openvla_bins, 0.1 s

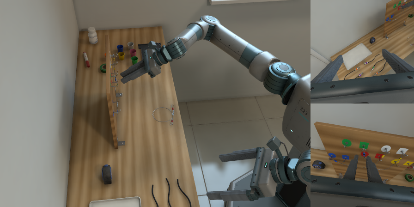R -134 -112 1422, -84 42 33, -11 -74 67, 26. L 182 208 950, -76 21 61, 38 -63 68, 128. Base. Camera 1289, 0 -67 -74

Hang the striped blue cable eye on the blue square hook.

126 128 128 139 126 130 44 128 128 128 128 128 128 255 128 128 128
